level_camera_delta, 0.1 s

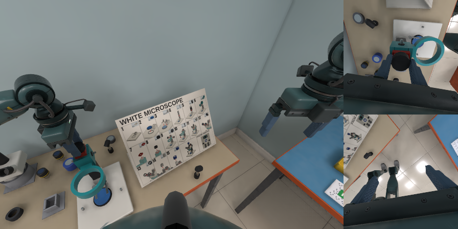R 305 281 249, -1 100 0, 100 1 -2, 110. L -304 376 269, 0 100 0, 34 0 -94, 39. Base. Camera 611, 0 66 75, 100 0 0

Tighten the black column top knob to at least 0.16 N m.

R500500500 L499500500500519500494
